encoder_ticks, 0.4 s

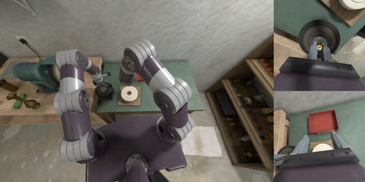R joints -29 30 29 105 53 -35 162, 519 -55 1032, 71 -14 -69, -19 -98 0, 75. L joints -1 59 3 92 0 26 100, 506 178 926, 0 0 -100, -99 -16 0, 18. Torso joints 827. Base. Camera 8 -12 1685, 47 -10 -88, -20 -98 0
1719,2391,2381,3241,2656,1645,3893,75,2032,2716,2079,3095,2048,2348,3191,18,827,0,0,2048

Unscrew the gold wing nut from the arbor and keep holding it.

1719,2390,2381,3241,2656,1645,3894,75,2031,2707,2094,3091,2049,2346,3764,58,827,0,0,2048
